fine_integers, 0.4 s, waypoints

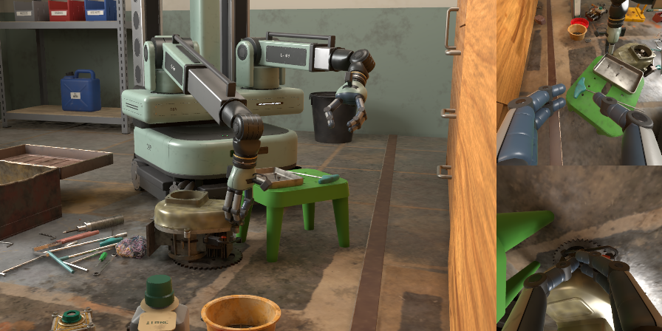R 664 -232 128, -17 -2 -98, 48 -87 -7, 0, tips 0 -9 145, 12 3 144, -12 9 147. L 609 122 341, 42 -60 -68, -82 -57 0, 40, tips 0 29 145, 12 -28 147, -12 -28 147. Camera 1989 -900 585, -87 45 -21, 46 89 0
66428,-23181,12809,-30054,-7858,2721,0,0,-870,14493,1152,275,14438,-1152,933,14660,60890,12173,34052,22936,-11942,10019,3994,0,2906,14510,1151,-2802,14682,-1151,-2794,14653

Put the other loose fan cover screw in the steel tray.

66401,-23189,13332,-30057,-7861,2720,56,0,-153,14186,1152,205,14419,-1151,245,14378,60890,12152,34056,22942,-11922,10033,3982,0,2915,14507,1151,-2753,14667,-1152,-2804,14647
